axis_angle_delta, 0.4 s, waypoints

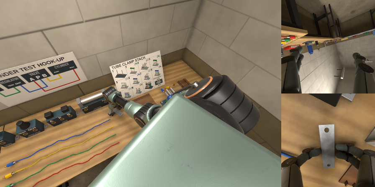R 529 -239 -1, 0 0 -100, 10 -99 0, 34, tips 0 -26 129, 12 25 130, -12 26 130. L 303 502 133, 63 72 -29, -65 69 30, 126, tips 0 75 145, 12 -74 147, -12 -74 147. Base. Head -47 54. Camera 102 -53 824, 40 -43 -81, -73 -68 0

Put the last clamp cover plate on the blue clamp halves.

right position: 0.0 0.0 -0.1; rotation: -0.03 -0.99 0.12 0.8; gripper: 2.4; thumb: 0.0 0.2 0.0; index: 0.0 -0.5 0.0; middle: 0.0 -0.7 0.0
left position: 0.0 0.0 0.0; rotation: 0.41 -0.91 -0.09 0.1
base: 0.0 0.0 0.0
